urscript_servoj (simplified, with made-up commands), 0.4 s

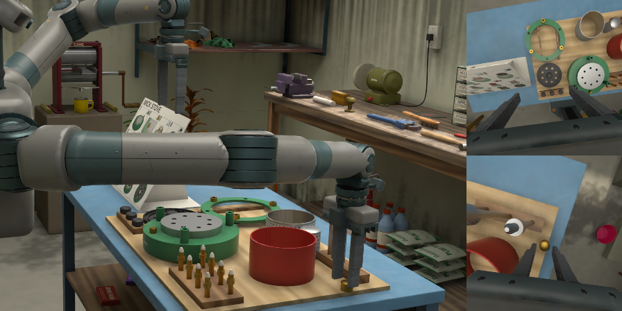R joints 97 38 -106 68 -81 80 -158, 738 -341 42, 0 0 -100, 13 -99 0, 42. L joints 131 44 -107 101 -60 97 -125, 546 260 325, 0 0 -100, 0 -100 0, 128. Torso joints 626. Base. Camera -115 -1632 646, 40 89 -22, 92 -40 4
right: servoj([1.6860, 0.6572, -1.8539, 1.1937, -1.4062, 1.4040, -2.7626])
right: rq_move(172)
left: servoj([2.2844, 0.7693, -1.8654, 1.7674, -1.0405, 1.6900, -2.1861])
left: rq_move(0)
set_torso([0.626])
set_base([0.000, 0.000, 0.0000])

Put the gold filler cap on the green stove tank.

right: servoj([1.6704, 0.6529, -1.8543, 1.1836, -1.4109, 1.3926, -2.7682])
right: rq_move(197)
set_base([0.000, 0.000, 0.0001])
